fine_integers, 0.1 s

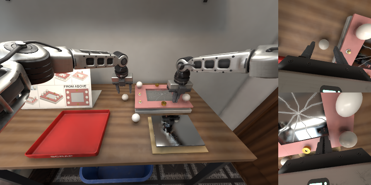R 552 -155 832, 0 0 -100, 13 -99 0, 3. L 595 148 845, 16 2 -99, 13 -99 1, 62. Base. Head 6 36. Camera 125 9 1176, 81 8 -58, 10 -100 0
55249,-15486,83177,31349,2020,54,345,59452,14771,84527,-31193,-2055,-2518,6227,0,0,0,1000,6196

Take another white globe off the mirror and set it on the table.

55241,-15500,81882,31353,2030,26,673,60949,13410,88199,-31048,-2040,-3344,6227,0,1,-1,1000,6190
